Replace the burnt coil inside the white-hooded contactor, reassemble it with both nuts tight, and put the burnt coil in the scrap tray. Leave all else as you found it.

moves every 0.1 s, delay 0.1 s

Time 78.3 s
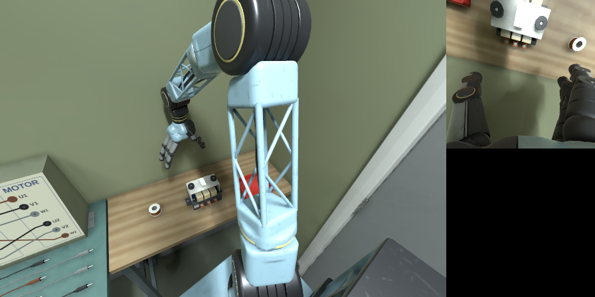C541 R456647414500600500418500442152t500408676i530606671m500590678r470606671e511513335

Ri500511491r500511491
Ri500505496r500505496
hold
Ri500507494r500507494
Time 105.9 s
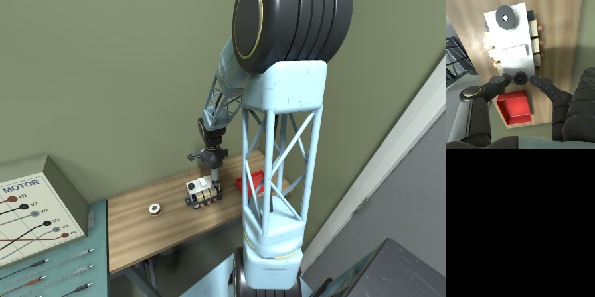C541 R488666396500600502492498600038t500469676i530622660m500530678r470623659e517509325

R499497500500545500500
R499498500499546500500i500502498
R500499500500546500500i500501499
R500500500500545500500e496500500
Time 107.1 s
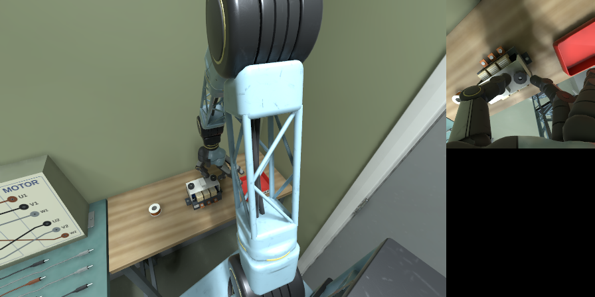C541 R488666396502600500596498471038t500469676i530625657m500530678r470624657e508509323

R500502500500527500500
R500502500500518500500
R500502500500509500500
hold
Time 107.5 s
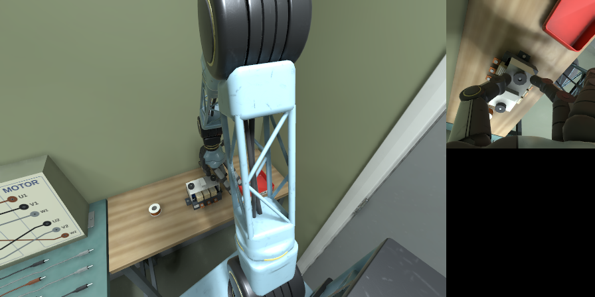C541 R488667396501600499576498435038t500469676i530625657m500530678r470624657e505509323

hold
hold
Rt500503500m500498500
R500499501500499501500t500505500m500496500
Rt500505500m500496500
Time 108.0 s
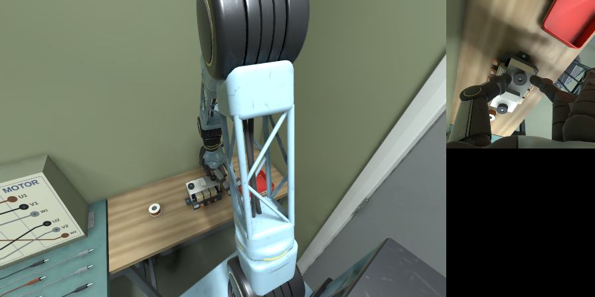C541 R488667396501600499574498433036t500470676i530625657m500529678r470624657e505510324

R500499500500499500500t500505500m500496500
Rt500505500m500496500
R500500500500497500500t500500499m500496500
R501500500500486500500t500507498i500499501m500491498r500499501
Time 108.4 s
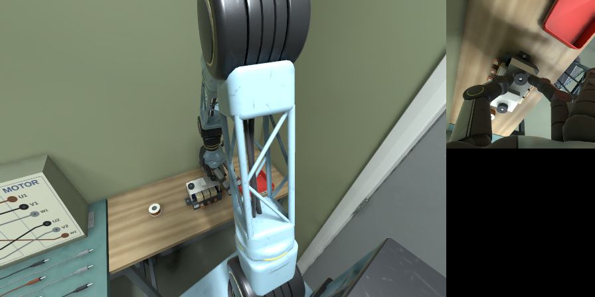C541 R488667396501600499575499434027t500474676i530625657m500525678r470624657e505509324

R500500500500473500500t500521492i500494505m500470487r500495504
R499500499500461500500t500535484i500493506m500454473r500493506
R500500499500454500500t500535482i500492506m500453471r500492506e510499503
R500500499500452500500t500533484i500492506m500455474r500492506
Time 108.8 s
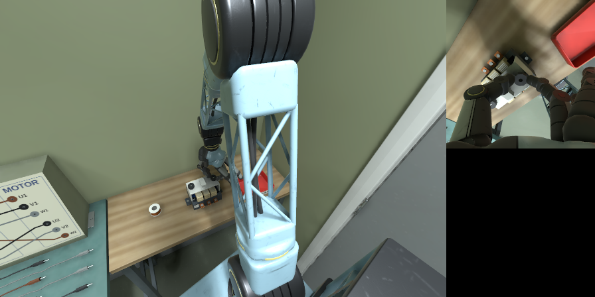C541 R488667396501600499595499469021t500477675i530619662m500521677r470619661e507510324

R501499499500452500500t500530486i500492506m500458477r500492506
R501499499500452500500t500528487i500492505m500460479r500492505
R501499499501453500500t500527488i500492505m500461480r500492505
R501499499501453500500i500492505m500462480r500492505
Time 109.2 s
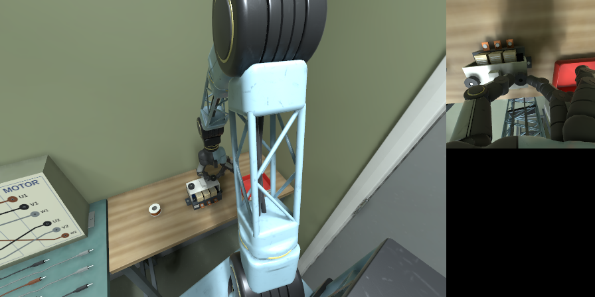C541 R488667396501600500594499535021t500477675i530609669m500521677r470609668e510509325

R501499499500453500500t500526489i500492505m500462481r500492505
R501500500500453499500i500492505r500492504
R502499500500453500500i500493503m500463481r500491504
R502499500501453500500m500463482e513500501
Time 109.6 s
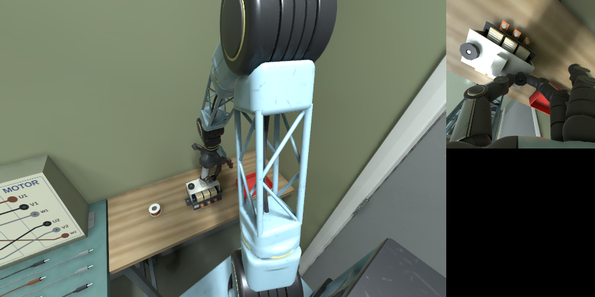C541 R488667396501600501553499585021t500477675i530600674m500521677r470600674e513509325

R501500500500452500500
R501499500500452500500t500525489i500498501r500498501
R501500500500453500500
R501500500501453500500t500524490m500464483
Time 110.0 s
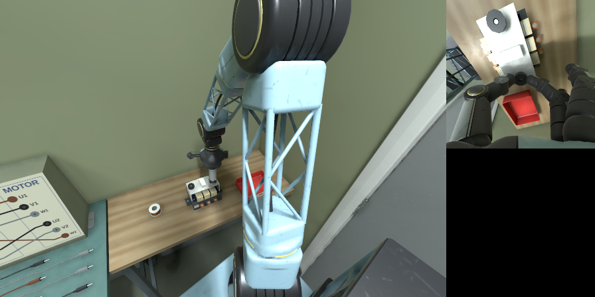C541 R488667396499600501490499599021t500477675i530596676m500522677r470595676e518509326

R501499500501453500500
R501499501500453500500
R501500501500453500500t500523490m500465483
R501500501500453500500
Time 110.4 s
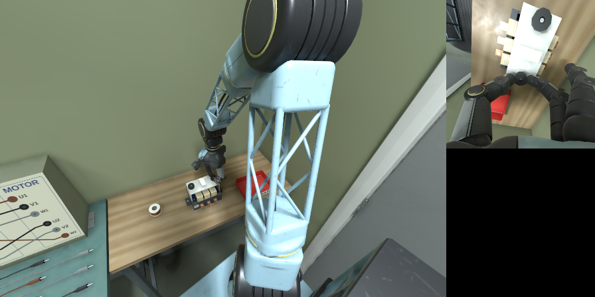C541 R488667396499600501431498573021t500477675i530595676m500522677r470594676e521510327

R500500501501458500500t500522491m500466484
R500500501500465500500e513502505
R500500500500475500500
R500500501500484500500
